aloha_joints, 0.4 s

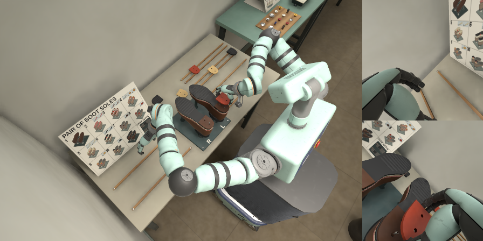R joints 116 40 -69 128 119 -127 156, 399 8 231, 0 -1 -100, 100 1 0, 60, tips 13 2 105, 18 75 105, 3 76 105. L joints 122 88 -106 106 124 -126 173, 509 422 215, 3 -1 -100, 0 -100 1, 67, tips 13 0 105, 17 -79 105, 4 -79 106. Torso joints 158. Base. Camera 137 604 1158, 32 -35 -88, -74 -67 -1
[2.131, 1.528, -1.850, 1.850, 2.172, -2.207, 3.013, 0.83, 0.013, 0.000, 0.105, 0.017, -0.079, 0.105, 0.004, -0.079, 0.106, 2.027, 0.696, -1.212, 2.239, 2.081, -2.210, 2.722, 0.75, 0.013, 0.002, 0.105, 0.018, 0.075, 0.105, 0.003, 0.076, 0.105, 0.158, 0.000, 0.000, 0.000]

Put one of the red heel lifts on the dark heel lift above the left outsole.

[2.133, 1.529, -1.850, 1.850, 2.174, -2.209, 3.014, 0.83, 0.013, 0.000, 0.105, 0.017, -0.080, 0.105, 0.004, -0.079, 0.106, 2.049, 0.640, -1.238, 2.224, 2.073, -2.197, 2.765, 0.56, 0.013, 0.014, 0.105, 0.017, 0.069, 0.105, 0.003, 0.071, 0.105, 0.158, 0.000, 0.000, 0.000]
